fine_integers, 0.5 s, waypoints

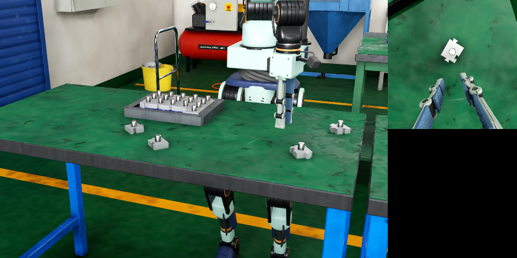R 562 215 90, 0 0 -100, 98 -18 0, 37. Base. Camera 1763 445 480, -87 -36 -33, -38 92 0
56244,21487,8968,-24094,-20097,29,3697,0,0,0

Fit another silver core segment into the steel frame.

58795,27114,6794,-24170,-20100,-110,3696,-18,-67,0
